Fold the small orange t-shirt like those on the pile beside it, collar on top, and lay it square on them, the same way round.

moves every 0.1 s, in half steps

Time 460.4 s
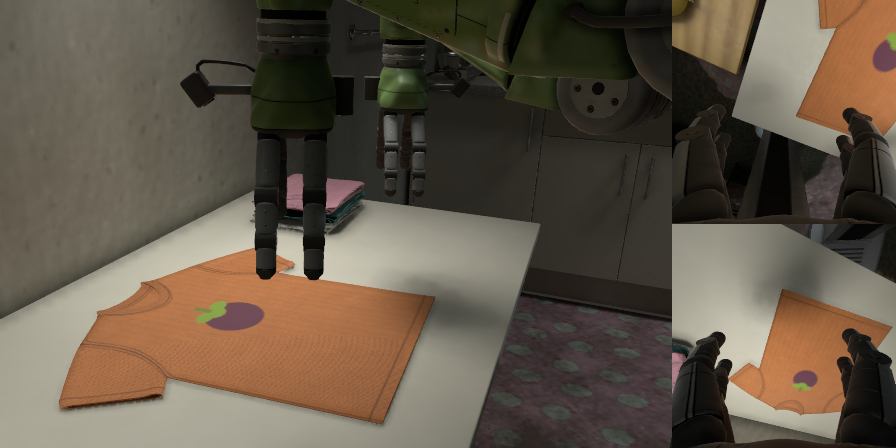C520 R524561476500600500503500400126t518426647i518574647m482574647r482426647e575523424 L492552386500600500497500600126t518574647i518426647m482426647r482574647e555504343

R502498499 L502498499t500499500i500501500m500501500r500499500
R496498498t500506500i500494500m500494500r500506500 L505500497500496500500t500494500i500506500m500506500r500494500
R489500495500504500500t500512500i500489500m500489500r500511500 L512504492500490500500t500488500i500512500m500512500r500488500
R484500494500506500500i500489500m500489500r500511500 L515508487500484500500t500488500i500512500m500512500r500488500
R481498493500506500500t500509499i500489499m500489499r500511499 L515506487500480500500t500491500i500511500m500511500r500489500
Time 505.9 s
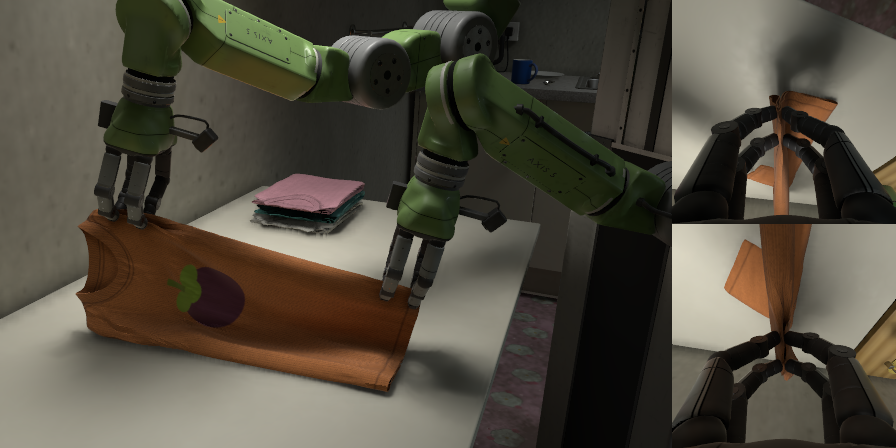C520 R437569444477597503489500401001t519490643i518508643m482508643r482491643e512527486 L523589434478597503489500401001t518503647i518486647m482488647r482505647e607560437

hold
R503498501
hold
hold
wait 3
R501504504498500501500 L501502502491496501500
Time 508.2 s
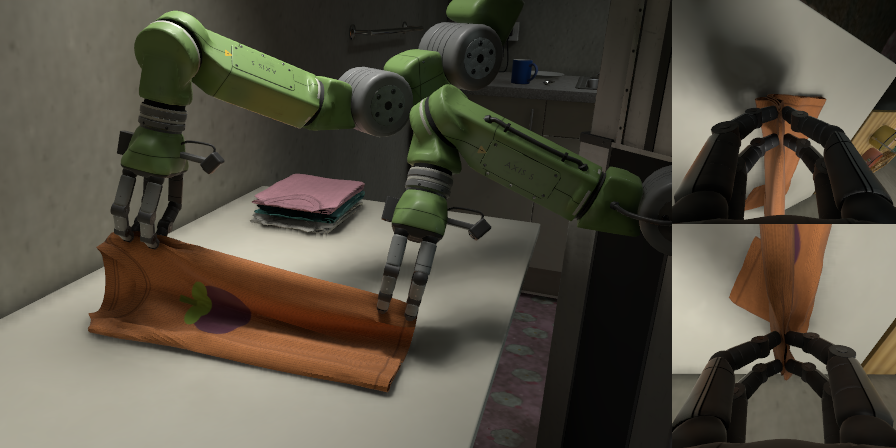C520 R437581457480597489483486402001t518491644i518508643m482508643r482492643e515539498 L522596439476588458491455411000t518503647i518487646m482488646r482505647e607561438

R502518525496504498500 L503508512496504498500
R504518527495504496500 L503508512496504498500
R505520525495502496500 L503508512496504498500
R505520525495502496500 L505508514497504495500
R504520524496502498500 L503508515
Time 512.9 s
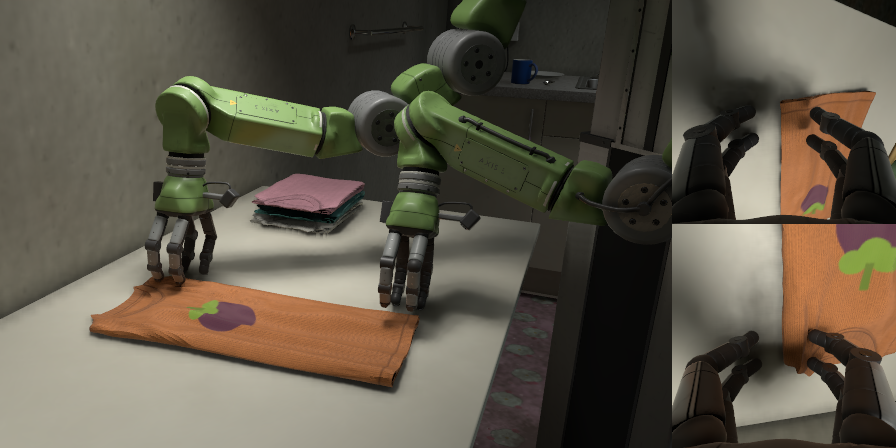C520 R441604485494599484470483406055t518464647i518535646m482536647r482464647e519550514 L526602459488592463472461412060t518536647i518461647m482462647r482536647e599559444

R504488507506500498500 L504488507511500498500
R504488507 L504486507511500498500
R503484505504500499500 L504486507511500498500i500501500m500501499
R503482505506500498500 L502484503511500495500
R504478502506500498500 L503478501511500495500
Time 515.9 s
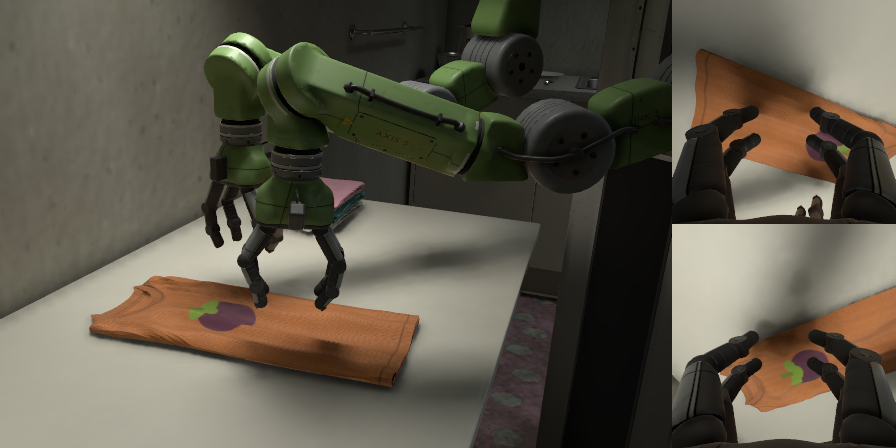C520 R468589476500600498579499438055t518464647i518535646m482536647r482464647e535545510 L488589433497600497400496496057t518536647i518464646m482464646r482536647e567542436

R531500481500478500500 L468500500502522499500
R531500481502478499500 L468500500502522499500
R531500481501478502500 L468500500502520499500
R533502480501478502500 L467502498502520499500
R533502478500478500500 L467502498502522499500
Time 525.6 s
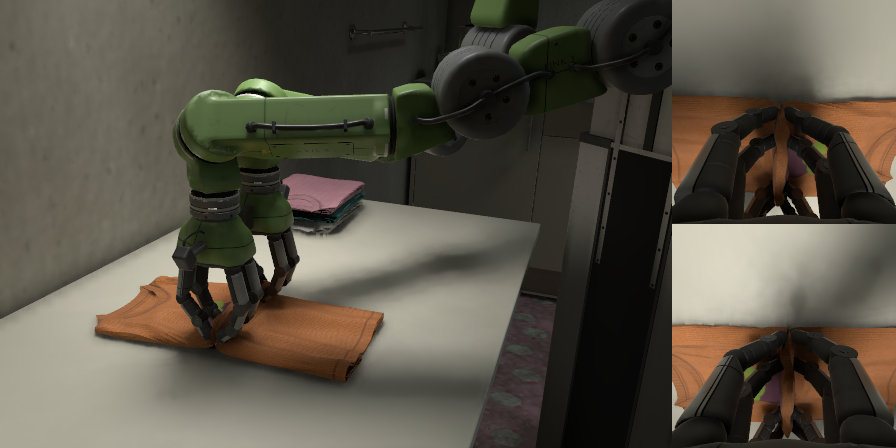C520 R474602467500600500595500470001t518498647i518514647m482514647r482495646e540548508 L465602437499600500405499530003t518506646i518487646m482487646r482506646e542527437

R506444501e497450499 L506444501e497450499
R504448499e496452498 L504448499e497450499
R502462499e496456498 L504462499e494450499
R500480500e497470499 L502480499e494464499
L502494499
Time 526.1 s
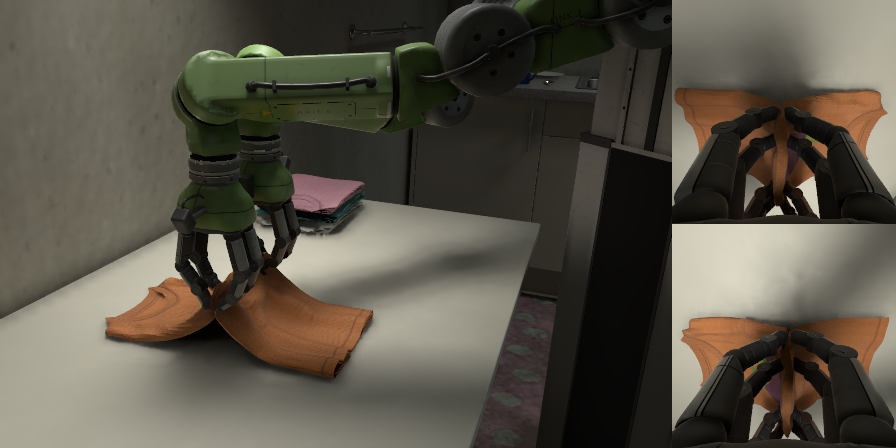C520 R475592467500600500595500470001t518498647i518514647m482514647r482495646e540537508 L465592437500600500405500530003t518506646i518487646m482487646r482506646e542515437

hold
hold
hold
hold
hold
R502492499 L503492501
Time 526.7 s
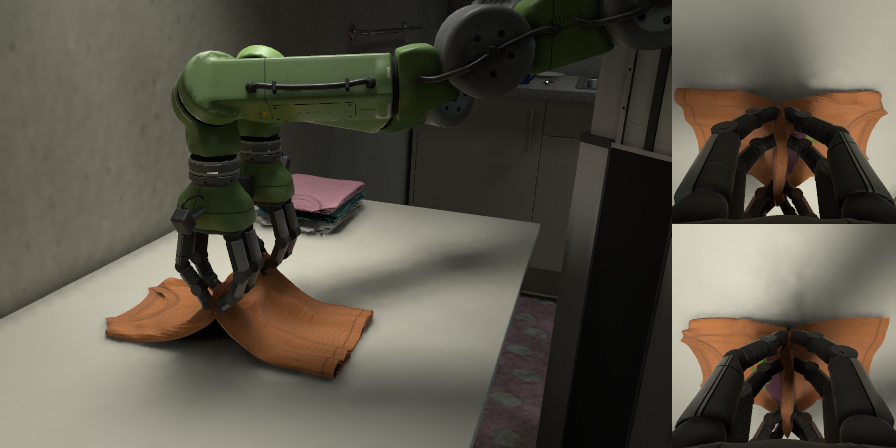C520 R475592467500600500595500470001t518498647i518514647m482514647r482495646e540537508 L465592437500600500405500530003t518506646i518487646m482487646r482506646e542516437

R502484499 L503486501
R502480499 L503482501
R503480498 L504480499
R504480499 L506480501
R503480501 L504480499
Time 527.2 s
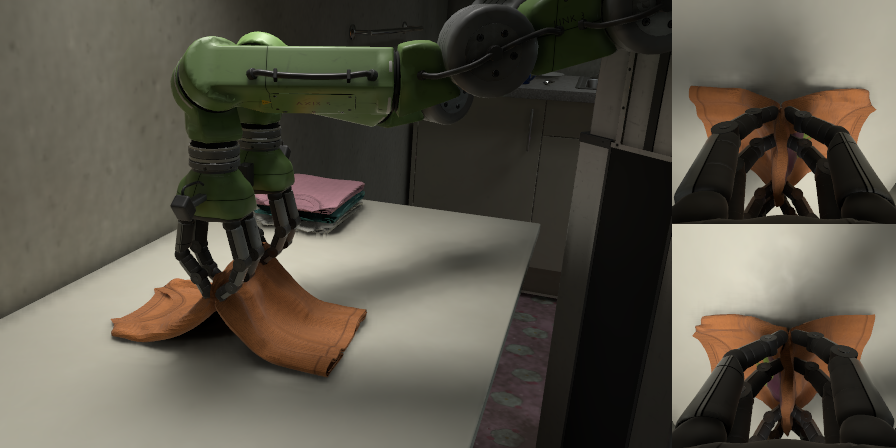C520 R475588467499600500595501470001t518498647i518514647m482514647r482495646e540536508 L465588437499600500405500530003t518506646i518487646m482487646r482506646e543515437

R503478501 L503478501
R502478499 L502476499
R502476499 L503476501
R503476501 L504476499
R503476501 L504474499
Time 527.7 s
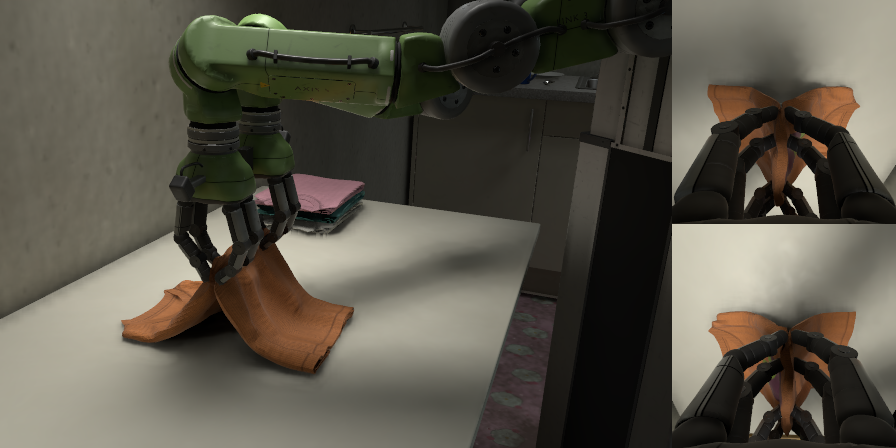C520 R475582467499600500595501470001t518498647i518514647m482514647r482495646e539534508 L465582437499600500405500530003t518506646i518487646m482487646r482506646e543514437

R503474501 L503474498
R502472499 L502472499502500499500
R502472499 L503472501
R502472499 L503470501
R503472501 L504472499
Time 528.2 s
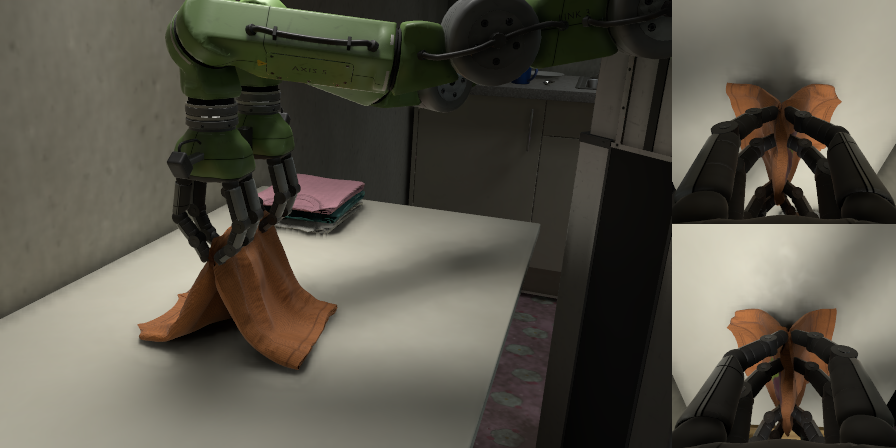C520 R475575467499600500595501470001t518498647i518514647m482514647r482495646e539531507 L465575437500600500405500530003t518506646i518487646m482487646r482506646e543512437

R503470501 L503470501
R503470501 L504470499
R503468501 L503468501
R503468501 L503468498
R503468501 L502466499
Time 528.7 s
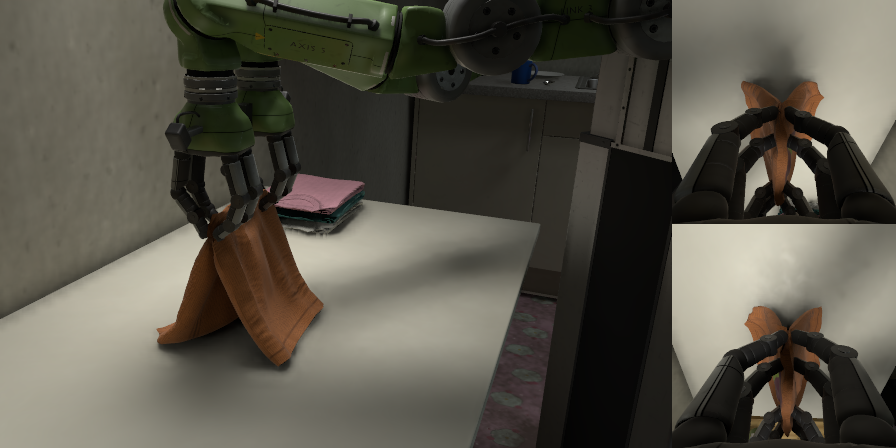C520 R475568467499600500595501470001t518498647i518514647m482514647r482495646e538527507 L465568437500600500405500530003t518506646i518487646m482487646r482506646e543510437

R502466499 L503468501
R502466499 L503466501
R502466499e493468497 L504466499e494490499
R503466501 L504466499
R503466501500500500500 L504466499
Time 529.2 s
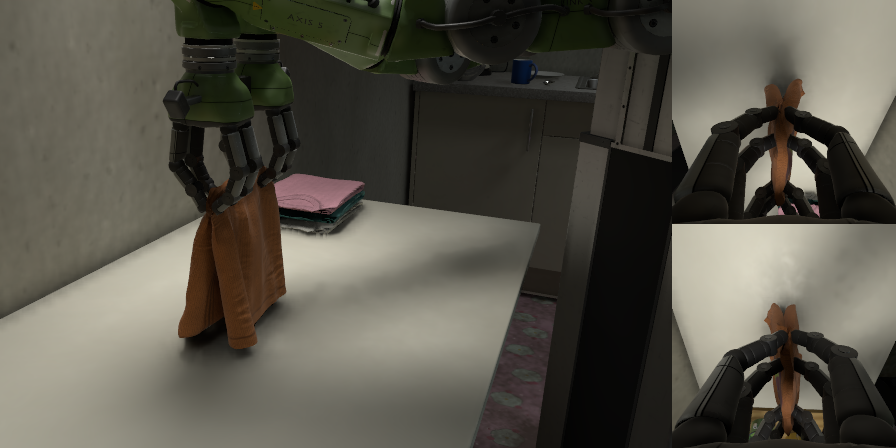C520 R475559467499600500595500470001t518498647i518514647m482514647r482495646e537520507 L465560437500600501405500530003t518506646i518487646m482487646r482506646e543507437

R502466499 L503464498
R498462497500498500500 L502462496500498500500
R497460495500494500500 L503462493500494500500
R496460493500492500500 L502460492500492500500
R493460493500490500500 L500460490500492500500
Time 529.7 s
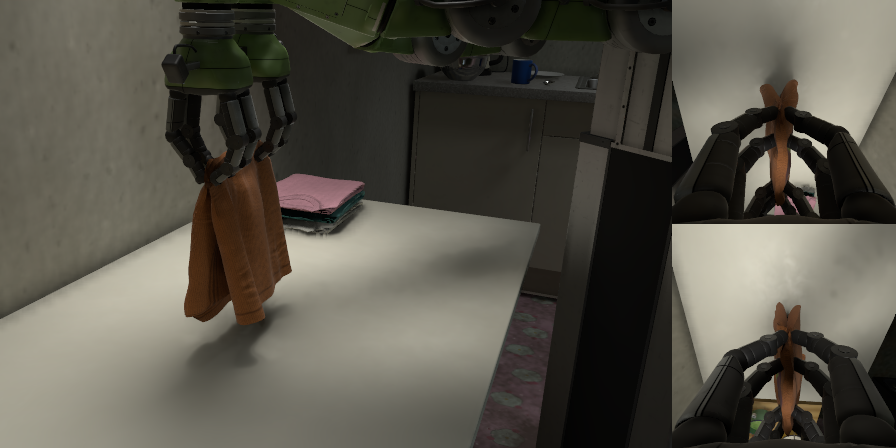C520 R473550466500600500597500474001t519498647i518514647m482514647r482495646e535514505 L465550436500600501403500526003t518506646i518487646m482487646r482506646e542502436

R492462491500490500500 L502462489500490500500
R490468492500490500500 L504470488500488500500
R490472492500490500500 L504474488500488500500
R490476492500488500500 L505478489499488498500
R490478492501484502500 L505476489500486500500
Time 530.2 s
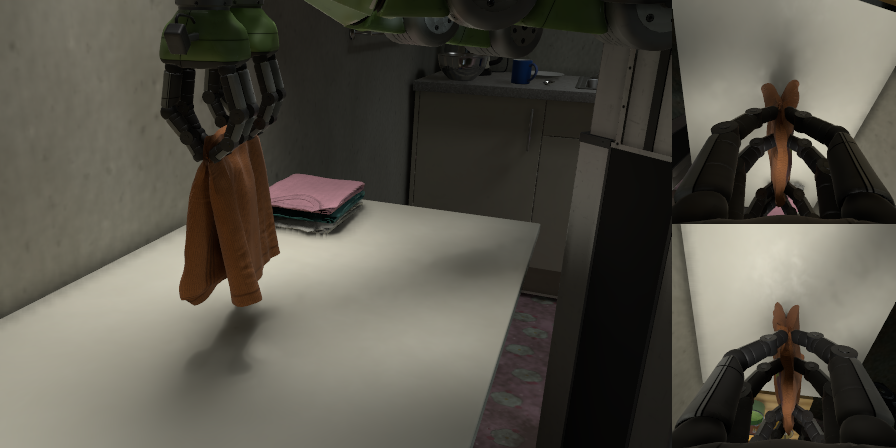C520 R470543464500600500599500484001t519498647i518514647m482514647r482495646e532506503 L465543433500600500401500516003t518506646i518487646m482487646r482506646e541498435

R487480492499482503500 L505478489500484500500
R487480492498482501500 L507480488500482500500
R486482490500480500500 L508482490500480500500
R486482490500478500500 L509482489500478500500
R483482490500476500500 L509482489500476500500
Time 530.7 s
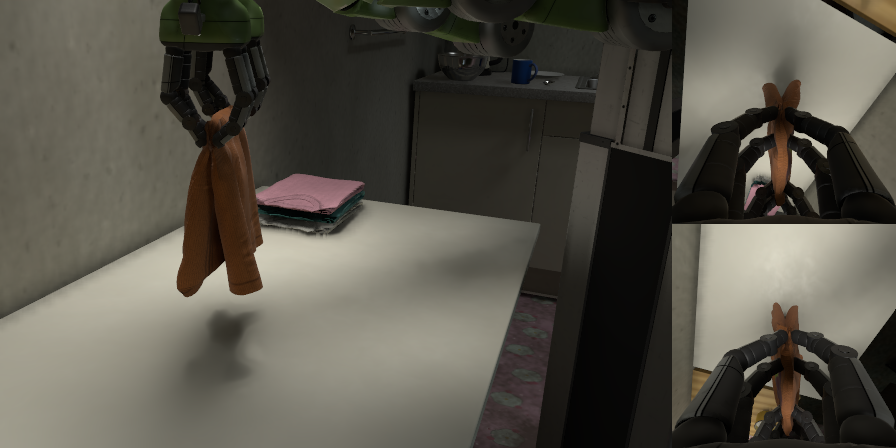C520 R466539461500600500600500502001t519498646i518514647m482514647r482495646e528501501 L466539430500600500400500499003t518506646i518487646m482487646r482506646e541496434

R482484488499476503500 L509484489500474500500
R482484488499474503500 L510486490500474500500
R484486487500474500500 L512486492500474500500
R482486488500472500500 L512486492499472498500
R481488486500472500500 L512488492499472498500
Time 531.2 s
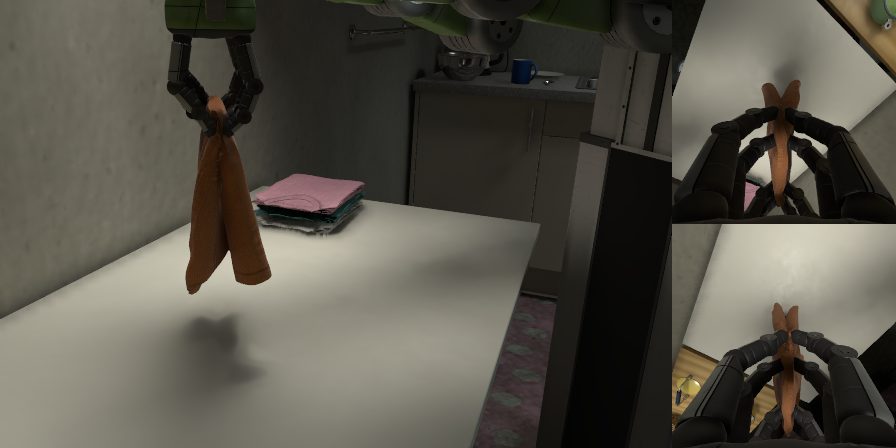C520 R460535458500600500597500525001t519498646i518514647m482514647r482495646e523496498 L468535428500600500403500475003t517506646i518487646m482488646r482506646e542495433

R480488485499472503500 L510488493500472500500
R482490484499472503500 L510492493500472500500
R484492484498472501500 L511492495500472500500
R484492484500472500500 L512492497500472500500
R482492484500472500500 L511492498500472500500
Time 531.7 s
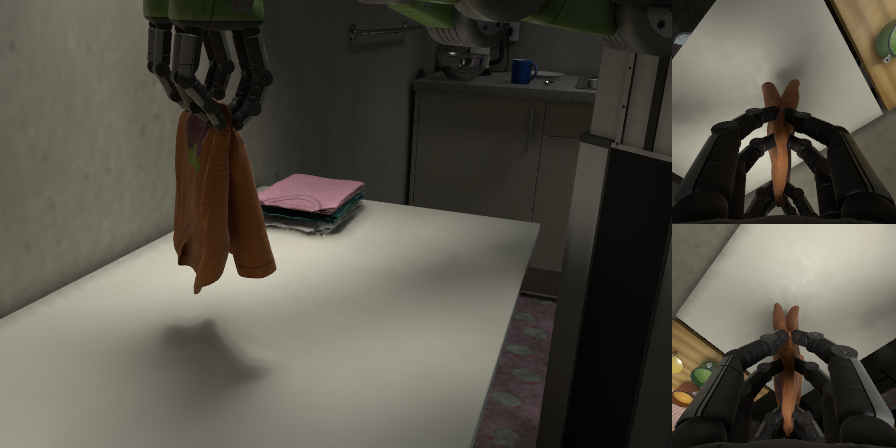C520 R455533454500600500588500548001t520498646i518514647m482514647r482495646e518492494 L470533426500600500412500452003t517506646i518487646m482488646r482506646e543496432

R483494482498472501500 L509494499500472500500
R484494484499472503500 L509496499502472499500
R486496483499472503500 L509496499502472499500
R488496482500474500500e479496483 L509496499500474500500
R489496483500478500500 L507498500500478500500
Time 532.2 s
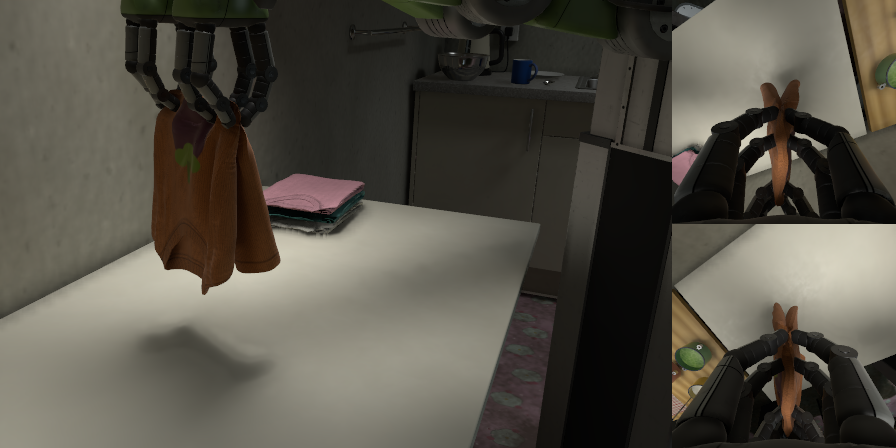C520 R450533449500600500574500567001t520498646i518514647m482514647r482496646e514489491 L471533426500600500426500432003t516506646i518487646m482488646r482506646e544497432

R493496490498486501500r500539470 L506498501500486500500
hold
L506498501500498500500
hold
hold
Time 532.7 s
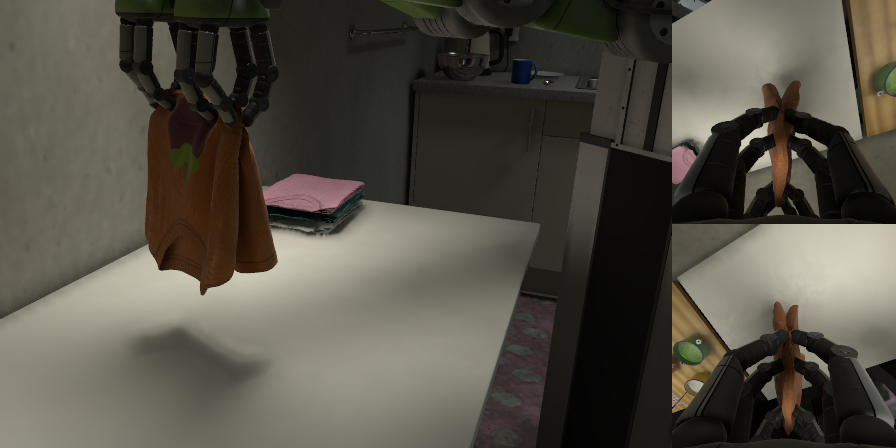C520 R449533448500600499571501570001t520498646i518514647m482514647r482496646e512489490 L472533426500600500429500429003t516506646i518487646m482488646r482506646e544497432

hold
R503500501
hold
L503498501
hold
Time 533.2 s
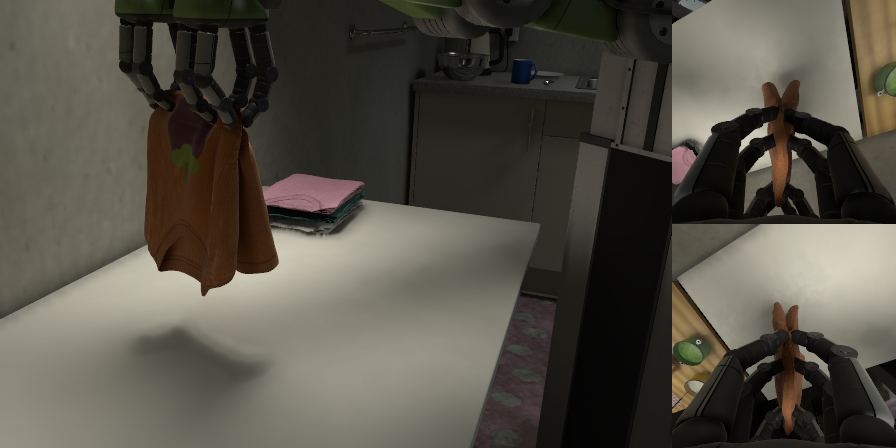C520 R449533448500600499571501570001t520498646i518514647m482514647r482496646e512489490 L471533426500600500429500429003t516506646i518487646m482488646r482506646e544497432

hold
hold
hold
hold
hold
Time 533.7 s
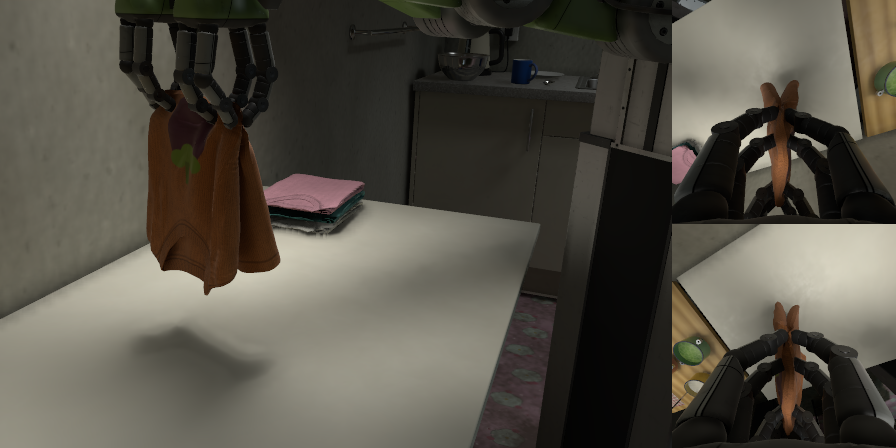C520 R449533448500600499571501570001t520498646i518514647m482514647r482496646e512489490 L471533426500600500429500429003t516506646i518487646m482488646r482506646e544497432

hold
hold
hold
hold
hold
B496497500
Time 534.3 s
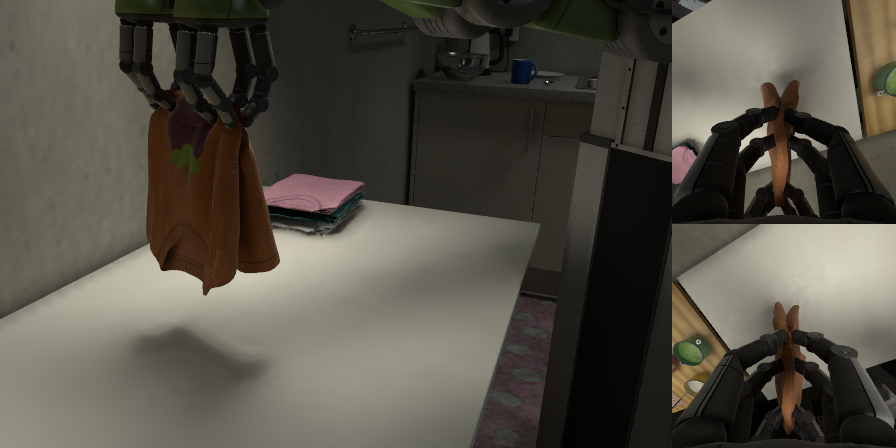C520 R449533448500600499571501570001t520498646i518514647m482514647r482496646e512489490 L471533426500600500429500429003t516506646i518487646m482488646r482506646e544497432

B489489500
R505496504500498500500 B478479500
B468470500
B460463500
B455458500
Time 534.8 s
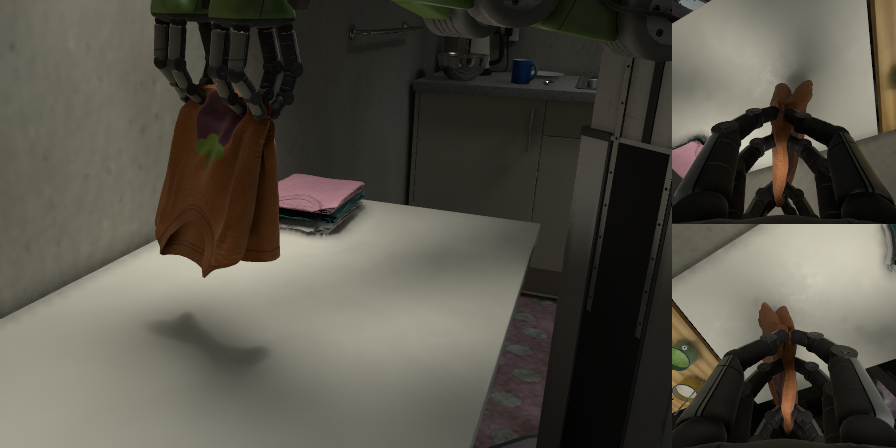C520 R457533466500600500571500571001t520498646i518514647m482514647r482496646e519489505 L479533444500600501429500429003t516506646i518487646m482488646r482506646e551497447

R504498507 B453456500
B454458500
B458461500
B463465500
B471473500
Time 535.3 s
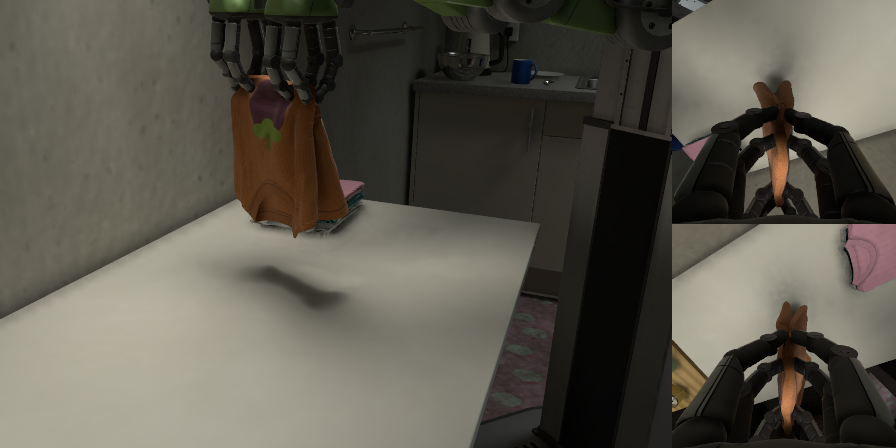C520 R468533495500600499571500571001t520498646i518514647m482514647r482496646e530489534 L490533473500600500429500429003t516506646i518487646m482488646r482506646e561497476

B480482500
B491491500
B497492503
R500502490503500501500 B496484509
B492471517
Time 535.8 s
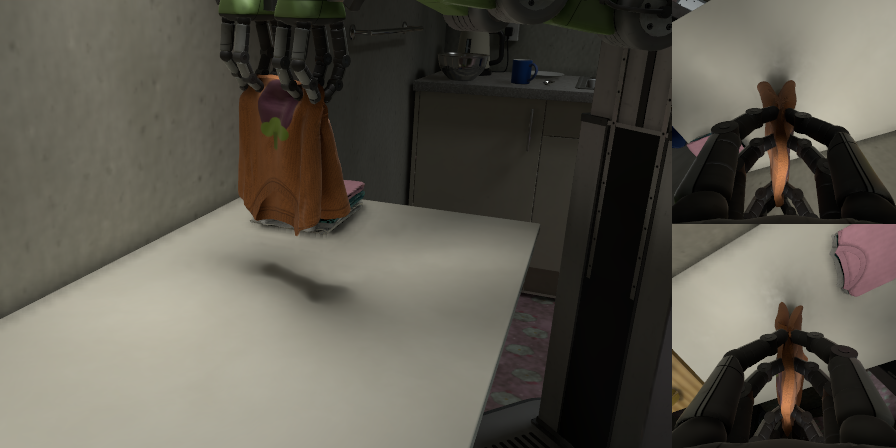C520 R469533498500600501570499572001t520498646i518514647m482514647r482496646e532489542 L492534476500600501431501428003t516506646i518487646m482488646r482506646e564497484

B488459523
B485449526
B483443529
R502496511 B484441531
B485444530
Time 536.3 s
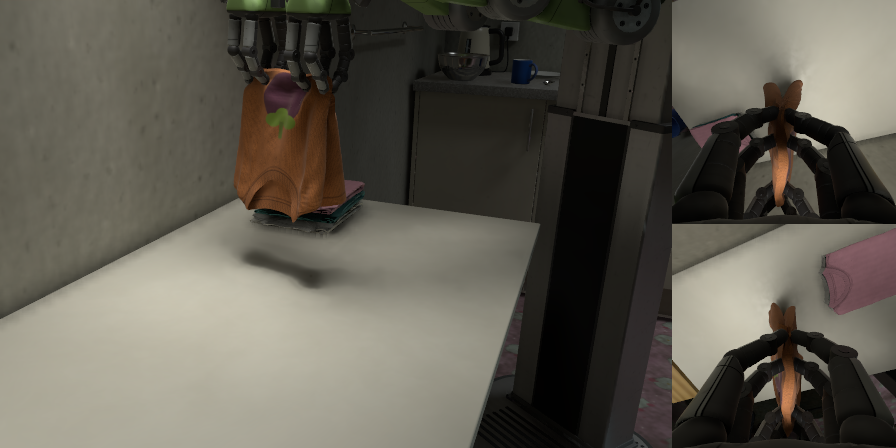C520 R469532514500600500562501578001t520498646i518514647m482514647r482496645e528489559 L494532495500600500438500422003t516506646i518487646m482488646r482506646e565497505

B487450527
B489459523
B492470517
B495483509
hold
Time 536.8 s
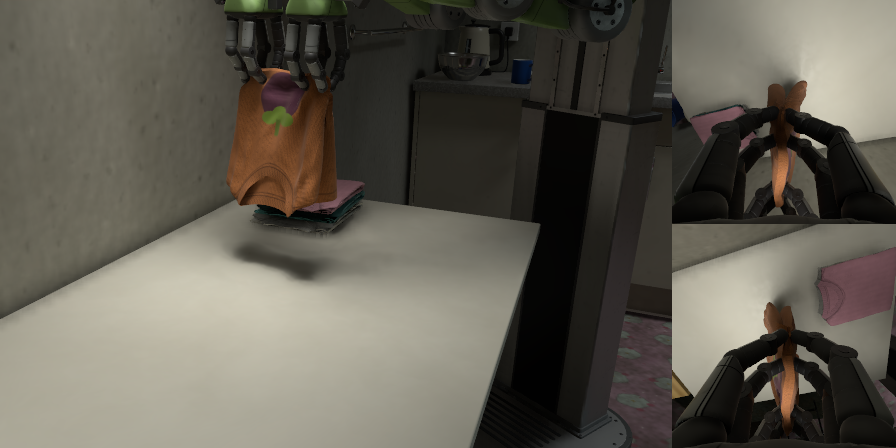C520 R467533520500600500557500582001t520498646i518514647m482514647r482496645e523488571 L493533502500600500443500418003t516506646i518488646m482488646r482506646e564497520

B500500500
B500500501
B499497502
B498496502
B498495502
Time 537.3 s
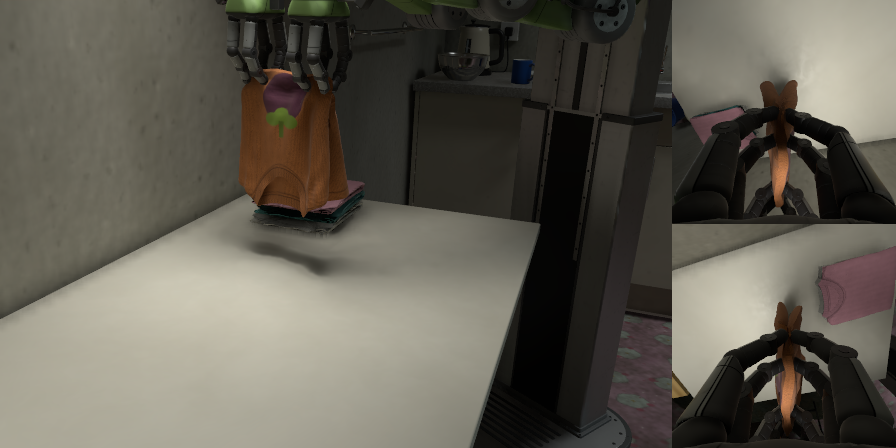C520 R468533519500600500557500582001t520498646i518514647m482514647r482496645e523488572 L494533501500600501443501418003t516506646i518488646m482488646r482506646e564497521

B498494503
B498493504
B498493504
B498493504
B498492504
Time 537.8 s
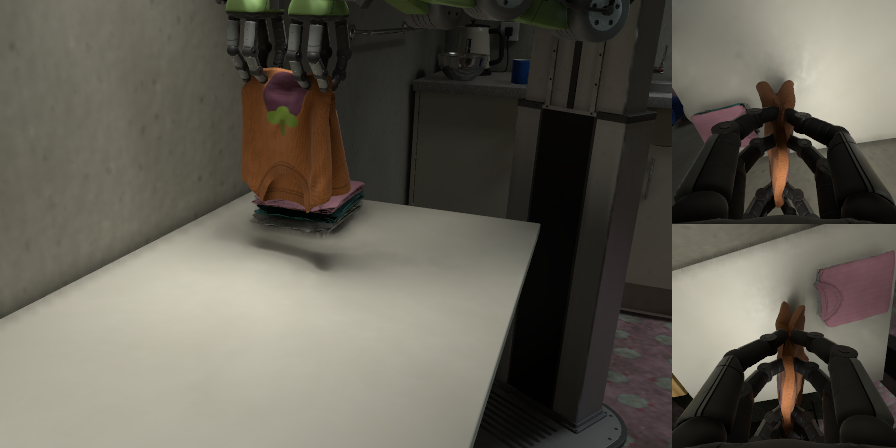C520 R468533521500600500556500583001t520498646i518514647m482514647r482496645e522488574 L494533504500600500444500417003t516506646i518488646m482488646r482506646e564497523

B498491505
B497490505
B497490505
B497490505
B497490506
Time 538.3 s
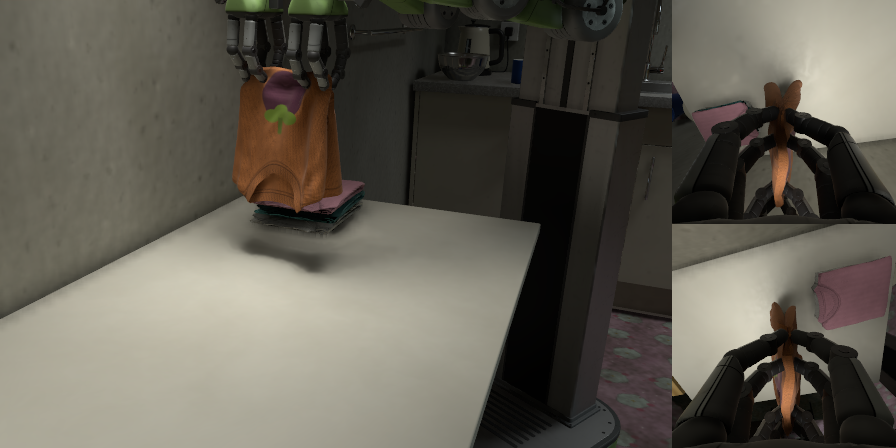C520 R467533524500600500554500584001t520498646i518514647m482514647r482496645e520488577 L493533507500600500446500416003t516506646i518488646m482488646r482506646e563497527

B497489506
B497489506
B497489506
B496489506
B496489506
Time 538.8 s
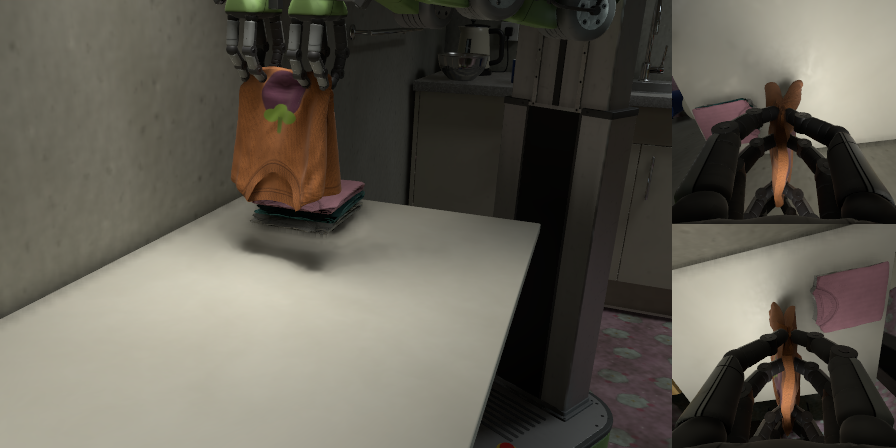C520 R466533526500600500552500585001t520498646i518514647m482514647r482496645e518488581 L493533510500600500448500415002t516506646i518488646m482488646r482506646e563497532

B497490506
B497490505
B497490505
B497490505
B498491505
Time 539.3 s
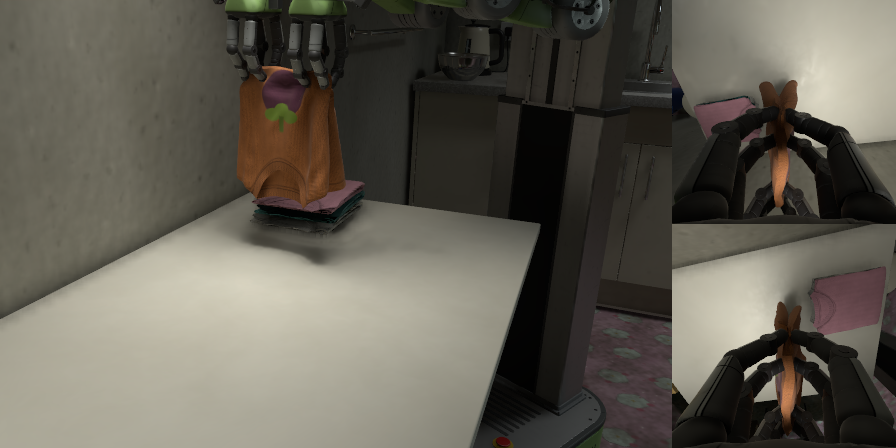C520 R466533528500600500551500586001t520498646i518514647m482514647r482496645e517488584 L493533512500600500449500414002t516506646i518488646m482488646r482506646e562497536

B498492504
B498492504
B498493504
B498494504
B498495503
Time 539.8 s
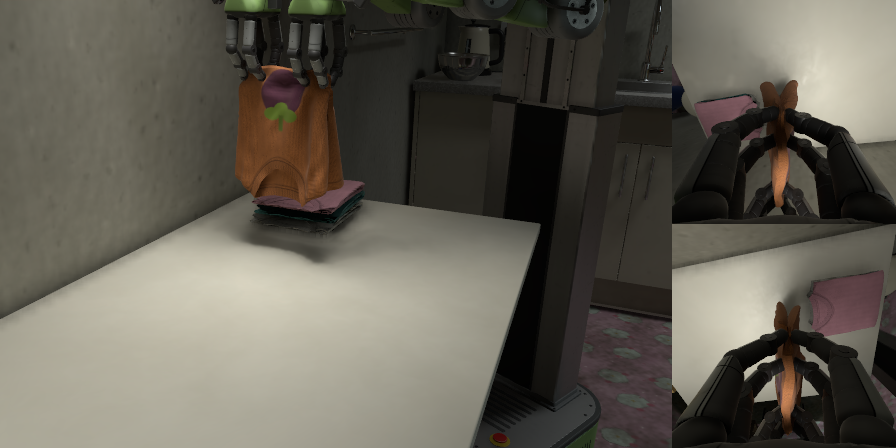C520 R465533530500600500549500587001t520498646i518514647m482514647r482496645e516488586 L493533514500600500451500413002t516506646i518488646m482488646r482506646e561497539

B498495502
B499496502
hold
B500499501
hold
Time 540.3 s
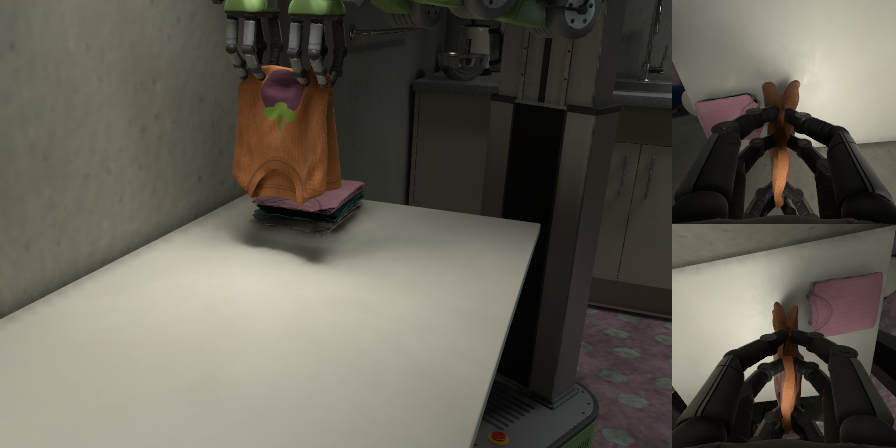C520 R465533530500600500549500587001t520498646i518514647m482514647r482496645e515488587 L493533515500600500451500413002t516506646i518488646m482488646r482506646e561497540

hold
hold
hold
hold
hold
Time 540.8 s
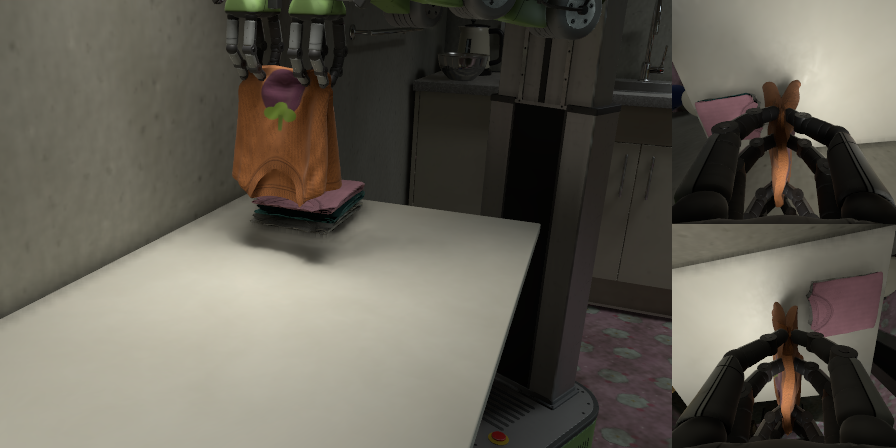C520 R465533530500600500549500587001t520498646i518514647m482514647r482496645e515488587 L493533515500600500451500413002t516506646i518488646m482488646r482506646e561497540

hold
hold
hold
hold
hold
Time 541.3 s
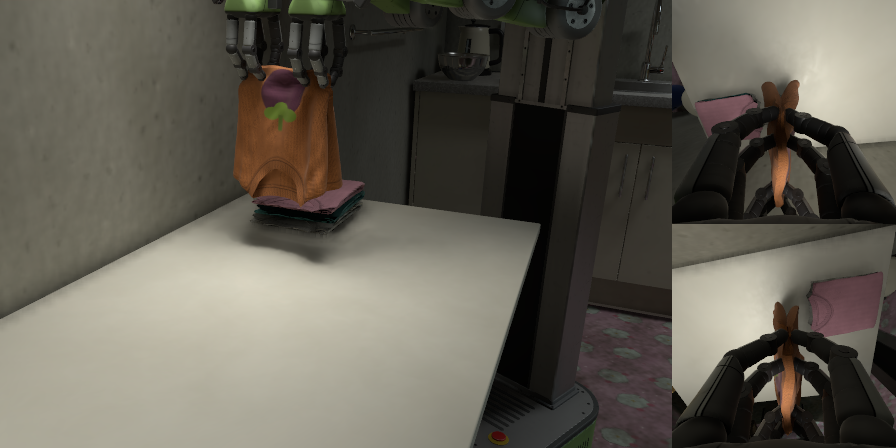C520 R465533530500600500549500587001t520498646i518514647m482514647r482496645e515488587 L493533515500600500451500413002t516506646i518488646m482488646r482506646e561497540

hold
hold
hold
hold
hold
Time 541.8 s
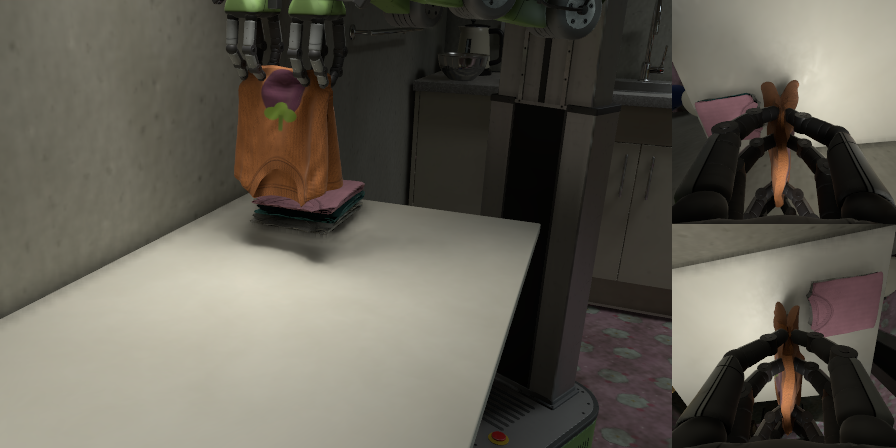C520 R465533530500600500549500587001t520498646i518514647m482514647r482496645e515488587 L493533515500600500451500413002t516506646i518488646m482488646r482506646e561497540

hold
hold
hold
hold
R501500504500498500500 L502500506500498500500
R497504509500496500500 L499502513500496500500
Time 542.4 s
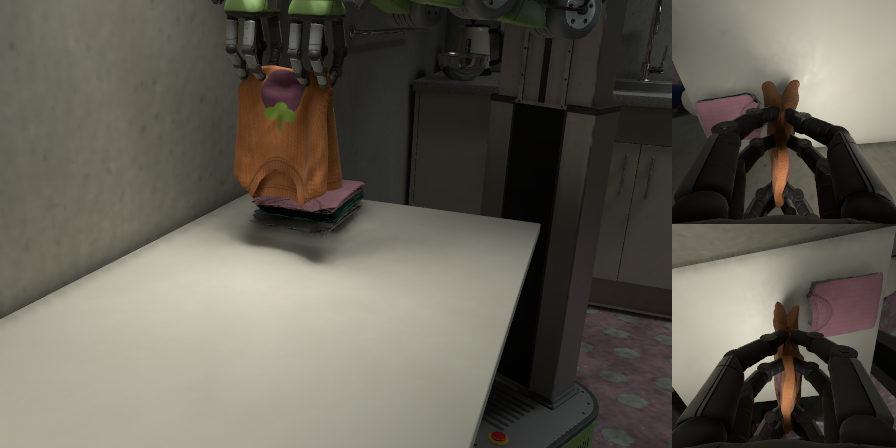C520 R465533530500600500548500588001t520498646i518514647m482514647r482496645e515488587 L493533515500600500452500412002t516506646i518488646m482488646r482506646e561497540

R495506513500494500500 L498502516498494501500
R495504513500494500500e496504501 L498504518498494501500e497500507
R495504513500494500500e494506502 L498506518500494500500e496500505
R495506513500494500500e495506503 L498506518500494500500e495502503
R496510515500494500500e495508503 L500508517500494500500e496504505
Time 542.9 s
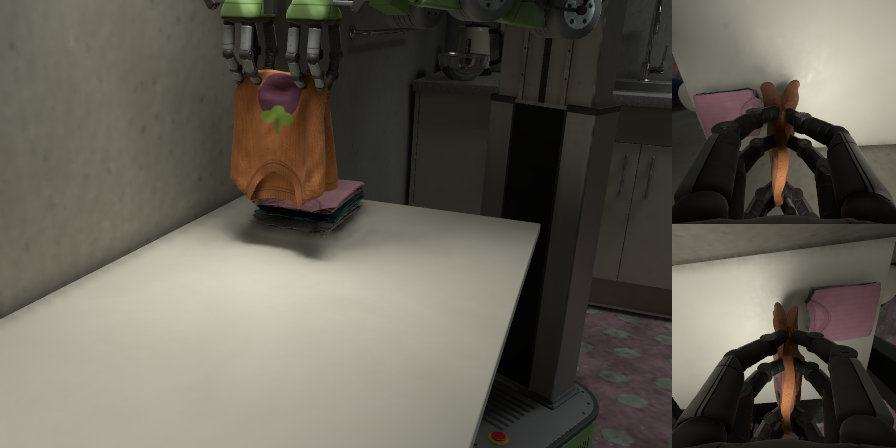C520 R463535534500600500544500590001t520498646i518514647m482514647r482496645e514490589 L491535520500600500456500410002t516506646i518488646m482488646r482506646e561498543

R496508515500494500500e496506505 L499508520500494500500e497502507
R497510517e497508507 L500510522500494500500e497506507
R497510517498494501500e496508508 L500510522e497506507
R497510517 L500510522500496500500e497506507
R500512517500494500500 L500512522500494500500e497508507
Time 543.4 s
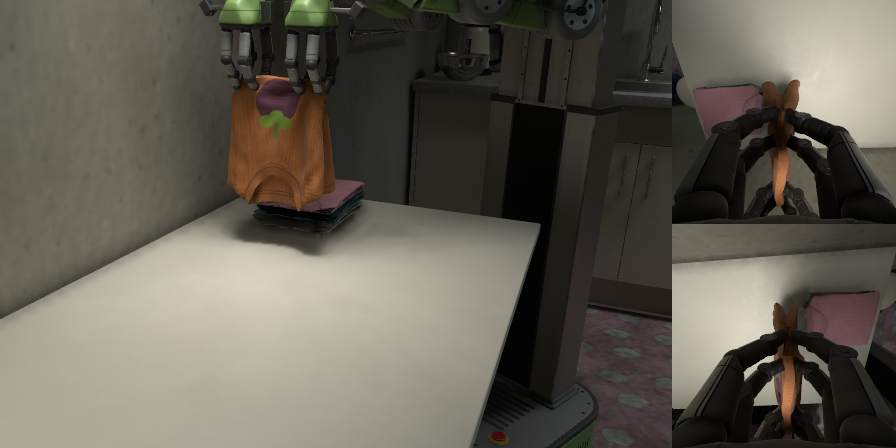C520 R461538537500600500540500592001t520498646i518514647m482514647r482496645e514492592 L490538525500600500460500408002t516506646i518488646m482488646r482506646e561499545

R501514519 L501514523501494502500e500510507
R501514519501496502500 L501514523501496502500e503508508
R501514519501496502500 L503516522500496500500e501508509
R502516521500496500500 L505516521500496500500e501510509
R502520521500496500500 L505518521500496500500e503514508
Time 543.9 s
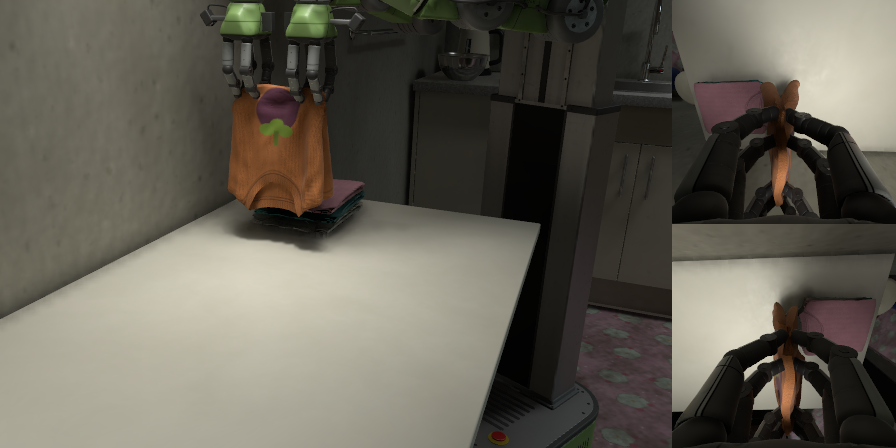C520 R461543542500600500537500593001t520498646i518514647m482514647r482496645e515496595 L490542531500600500463500407002t516506646i518488646m482488646r482506646e562502548

R503520519 L506520523e504514509
R506524520500496500500 L506524523500498500500
R506524520 L506524523500498500500
R507522522 L509524523
R509518523 L510518522500498500500
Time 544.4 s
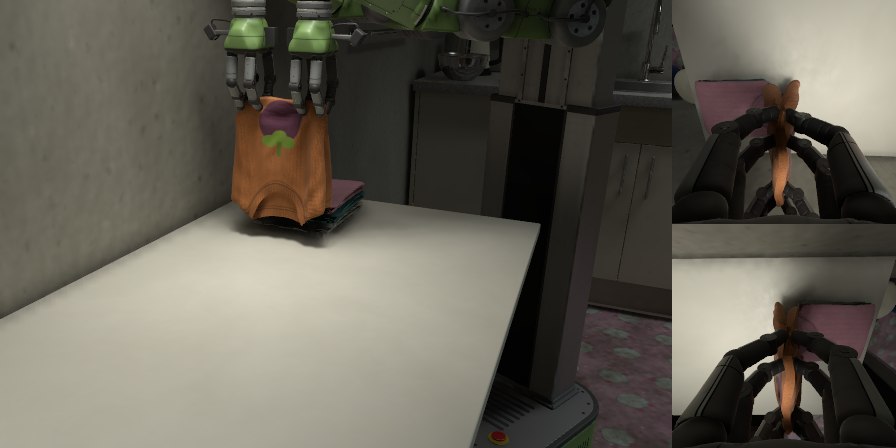C520 R462549547500600500535500594001t520498646i518514647m482514647r482496645e517501599 L491549536500600500464500407002t516506646i518488646m482488646r482506646e564507551

R510512525 L511512524
R512508525 L512506525
R514504527 L515506529
R515504529 L515504529
R516502530 L516502530
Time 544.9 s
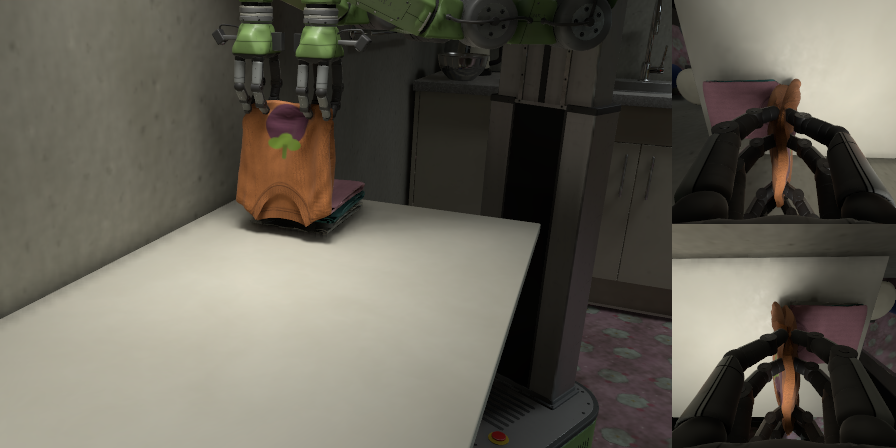C520 R464551554500600500535500594001t520498646i518514647m482514647r482496645e521505604 L493551543500600500465500406002t516506646i518488646m482488646r482506646e567510554

R516504530 L516502530
R513502530 L515502529
R513502530 L513504530
R514504527498498501500 L512504528498498501500
R514504527497498502500 L512504525
